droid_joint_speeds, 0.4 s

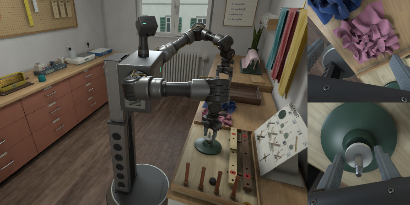R joints 98 11 -115 106 -66 2 137, 468 -94 86, 0 0 -100, 72 -70 0, 51. L joints 126 36 -130 94 -72 27 0, 551 350 271, 0 0 -100, 61 -79 0, 110. Torso joints 740. Base. Camera 353 -1089 789, -19 87 -45, 98 22 0

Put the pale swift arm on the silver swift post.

[0.03, 0.01, 0.02, 0.02, -0.02, 0.03, 0.01, 0.50, 0.00, 0.00, 0.00, 0.00, 0.00, 0.00, 0.00, 0.00, 0.000, 0.000, 0.000, 0.000]
